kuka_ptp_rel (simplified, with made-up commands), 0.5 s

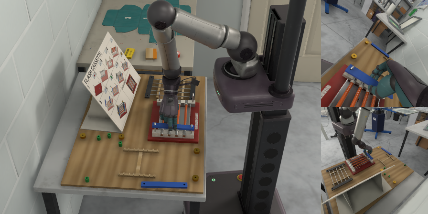R joints -5 62 -26 126 -85 -60 -5, 323 11 90, 0 -1 -100, 19 98 -1, 18, tips 15 28 125, 23 61 125, 7 61 124, -10 43 56, -22 41 51. Torso joints 799. Base. Camera 482 1424 1345, -6 -77 -63, -100 9 -1

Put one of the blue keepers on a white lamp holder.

PTP_REL {A1 0.02, A2 0.45, A3 -0.01, A4 -1.07, A5 -1.48, A6 -0.18, A7 2.11}
GRIP(3.3)
